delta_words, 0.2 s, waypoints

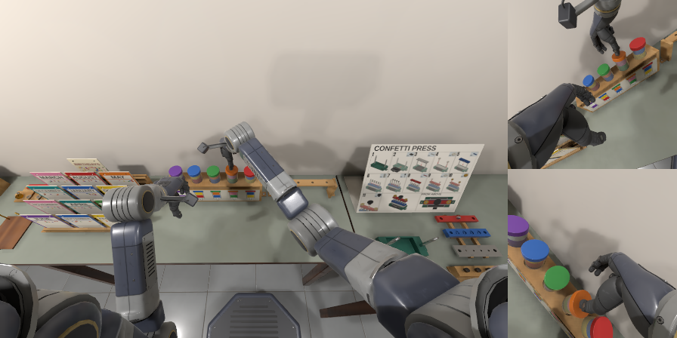R -99 585 499, -4 100 -4, -34 2 94, 60, tips 15 9 124, 24 84 125, 6 84 125, -10 40 66, -22 39 60. L -222 546 294, 0 100 0, 2 0 -100, 65, tips 15 -6 125, 24 -87 126, 7 -87 125, -10 -40 66, -22 -40 59. Base. Head 0 52. Camera 1589, 0 79 61, 100 0 0

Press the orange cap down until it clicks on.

R left 1 down 5 near 1 close 1t500500500i500500500m500500500r500500500l501500499 L right 0 open 1t500500500m500500500r500500500l500500499 B500500500 E500500
